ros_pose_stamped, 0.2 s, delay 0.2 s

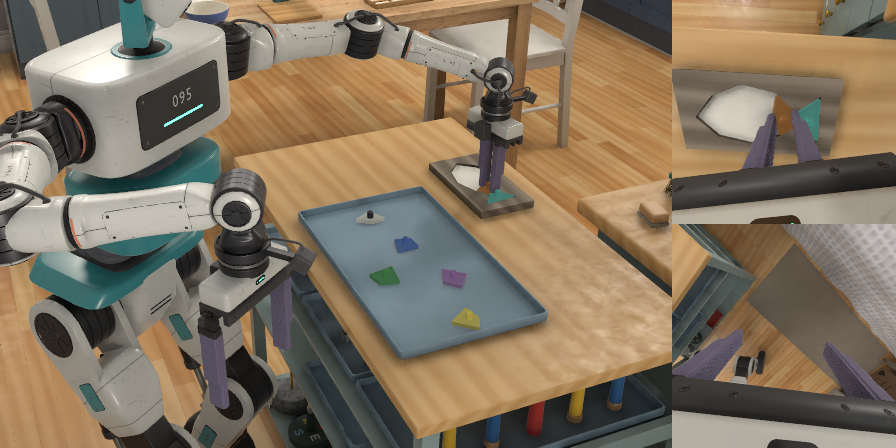R 524 -324 224, 0 0 -100, 0 -100 0, 128. L 448 643 32, -1 0 -100, 91 -41 -1, 24. Base. Camera 1145 -1077 1032, -46 72 -52, 84 54 -1
right_pose: {position: {x: 0.5241, y: -0.3244, z: 0.2242}, orientation: {x: -1.000, y: 0.000, z: 0.000, w: 0.000}}
right_gripper: {position: 0.1280}
left_pose: {position: {x: 0.4484, y: 0.6432, z: 0.0322}, orientation: {x: -0.839, y: -0.544, z: 0.001, w: 0.003}}
left_gripper: {position: 0.0241}
base: {forward: 0.0000, left: 0.0000, turn_left: 0.000}

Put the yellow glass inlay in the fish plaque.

right_pose: {position: {x: 0.5241, y: -0.3245, z: 0.2243}, orientation: {x: -1.000, y: 0.000, z: 0.000, w: 0.000}}
left_pose: {position: {x: 0.4508, y: 0.6377, z: 0.0558}, orientation: {x: -0.839, y: -0.544, z: 0.001, w: 0.003}}
base: {forward: -0.0003, left: 0.0000, turn_left: 0.000}
